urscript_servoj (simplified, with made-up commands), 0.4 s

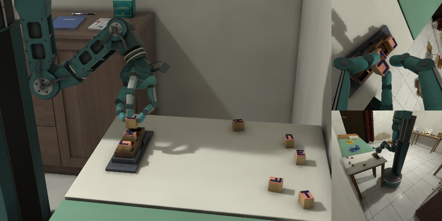R joints -17 -7 137 -27 -97 134, 359 -81 95, 7 -75 -66, -82 -42 39, 25, tips 0 -23 153, 12 7 149, -22 13 153. Torso joints 622. Base. Camera 791 -1124 642, -28 86 -43, 95 30 -3
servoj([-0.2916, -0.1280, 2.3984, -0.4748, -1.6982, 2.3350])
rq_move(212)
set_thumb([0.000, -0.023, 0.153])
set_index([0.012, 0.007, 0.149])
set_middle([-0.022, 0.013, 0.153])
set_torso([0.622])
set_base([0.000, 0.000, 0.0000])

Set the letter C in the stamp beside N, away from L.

servoj([-0.2887, -0.1473, 2.3582, -0.4707, -1.6518, 2.3561])
rq_move(237)
set_thumb([0.000, -0.014, 0.150])
set_middle([-0.011, 0.006, 0.149])
